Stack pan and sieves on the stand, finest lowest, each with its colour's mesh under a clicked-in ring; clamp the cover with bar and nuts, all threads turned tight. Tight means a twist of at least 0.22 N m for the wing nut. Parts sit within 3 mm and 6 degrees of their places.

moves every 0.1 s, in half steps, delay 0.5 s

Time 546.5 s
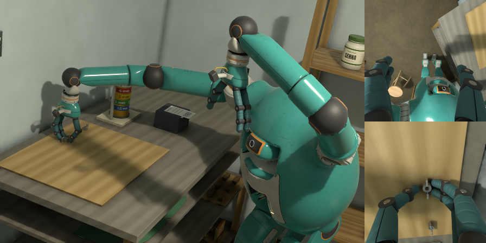C523 R430738733498600500411498546023t500480645i512520647m488519647e502676756 L553645606500600500445500584126t500575645i512426647m488426647e608621570

Rt500501500i500499500m500499500
R500502500t500505498i500496498m500496498
Rt500510495i500493496m500492496
Rt500513494i500490496m500490496
R500502500
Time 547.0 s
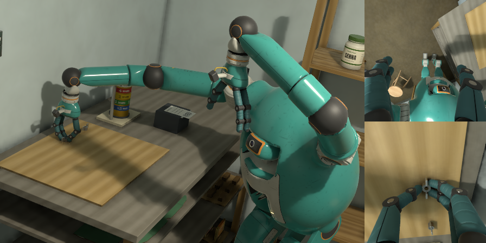C523 R430738733498600500411498546010t500486646i512514647m488513647e502676756 L553645606500600500445500584126t500575645i512426647m488426647e608621570

R500502500t500512495
hold
R500504500
hold
R500502500501498498500
hold
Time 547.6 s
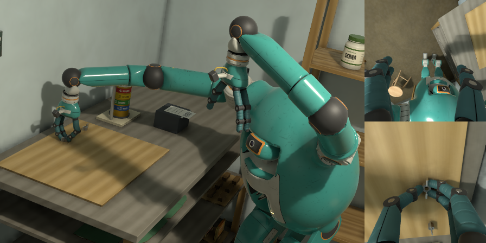C523 R430739733498600500411498546007t500488645i512512646m488511646e502676756 L553645606500600500445500584126t500575645i512426647m488426647e608621570

hold
R500486500
R500466500500498500500
R502434504500484500500
R506412513500468500500
R515406534498450499500
R524414558499436497500
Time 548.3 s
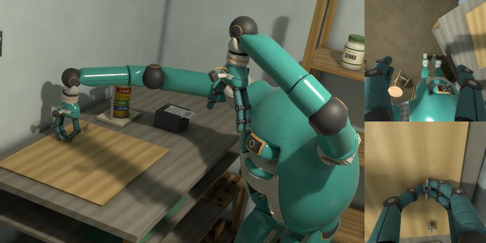C523 R430738734499600501411499545007t500488645i512513646m488511646e502676756 L553645606500600500445500584126t500575645i512426647m488426647e608621570

R533424574499428497500
R538432579499428497500i500490496
R537434584498430499500
R537434584498430499500
R537434584499428497500
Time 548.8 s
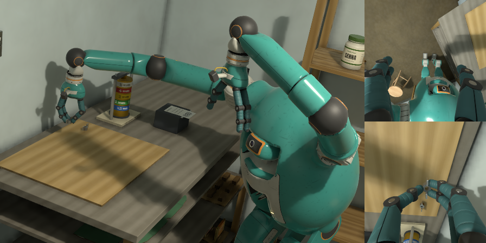C523 R433716741498600500401498511007t500488645i512513646m488511646e505666764 L553645606500600500445500584126t500575645i512426647m488426647e608621570

R537436584501426498500
R537440584501428498500
R541442586499430497500
R540452587499430497500
R540466587500434500500
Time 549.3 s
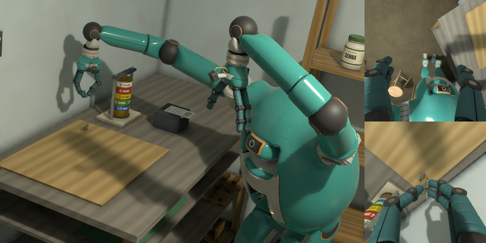C523 R443698763498600499416498447007t500488645i512513646m488511646e516654779 L553645606500600500445500584126t500575645i512426647m488426647e608621570

R534484577500450500500
R529498563501466498500
R520508541501482498500
R511512525
hold
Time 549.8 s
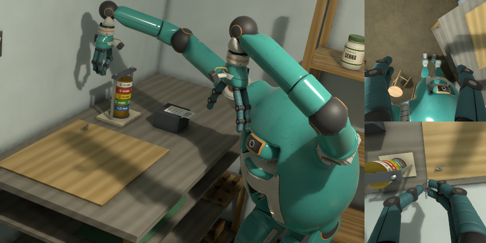C523 R454685787499600498465498406007t500488645i512513646m488511646e527644786 L553645606500600500445500584126t500575645i512426647m488426647e608621570

R502502504
hold
R500500500
R501500498
R511502497e517492507
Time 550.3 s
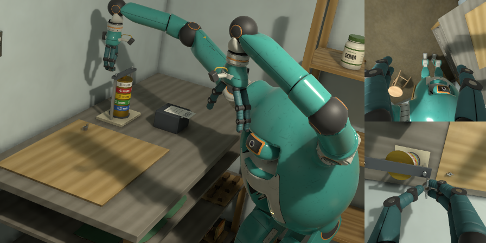C523 R458686797500600498481498402007t500488645i512513646m488511646e531640788 L553645606500600500445500584126t500575645i512426647m488426647e608621570

R523504497e530482512
R527504497
R523506497
R513508498
R504508500
R500510500
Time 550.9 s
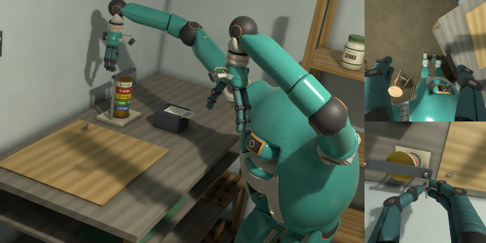C523 R460686796500600499480499402007t500488645i512513646m488511646e534638790 L553645606500600500445500584126t500575645i512426647m488426647e608621570

R500510500
R500510500
R500508500
hold
hold
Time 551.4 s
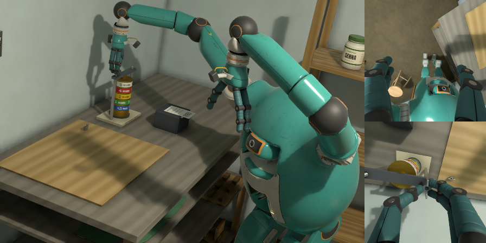C523 R464688796500600499480499402007t500488645i512513646m488511646e538635791 L553645606500600500445500584126t500575645i512426647m488426647e608621570

R500506500501544498500
R500506500501588498500
R500506500500606500500
R500506500500602500500
R498506499501564498500
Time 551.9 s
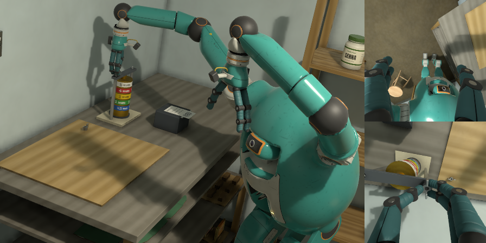C523 R464689796500600498480498402006t500488645i512512646m488510646e538635791 L553645606500600500445500584126t500575645i512426647m488426647e608621570

R498506499501524498500
hold
hold
R500500500
hold
